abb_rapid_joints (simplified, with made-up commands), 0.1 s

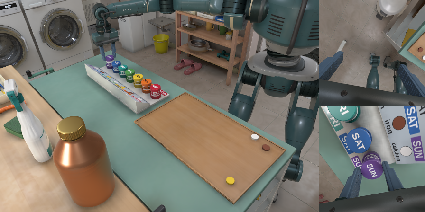R joints 116 103 -112 60 -98 90 80, 215 -753 70, -1 -1 -100, 85 -53 0, 42. L joints 115 51 -98 101 -72 98 -130, 446 242 235, 0 0 -100, 0 -100 0, 110. Torso joints 333. Base. Camera 1046 -31 596, -69 -38 -62, -45 89 -5
T_ROB_R: MoveAbsJ [116.0,103.0,-111.6,60.0,-97.6,90.4,79.9], v10, fine, tool0;
T_ROB_R: g_MoveTo 41.7;
T_ROB_L: MoveAbsJ [115.1,51.0,-98.3,101.1,-72.4,98.1,-129.8], v10, fine, tool0;
T_ROB_L: g_MoveTo 110.0;
Set_torso [332.7];
Set_base [0.0,0.0,0.0];

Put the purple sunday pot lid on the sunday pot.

T_ROB_R: MoveAbsJ [115.7,103.0,-112.7,59.9,-96.8,89.2,79.9], v50, fine, tool0;
T_ROB_R: g_MoveTo 39.8;
Set_base [-0.2,0.0,0.0];
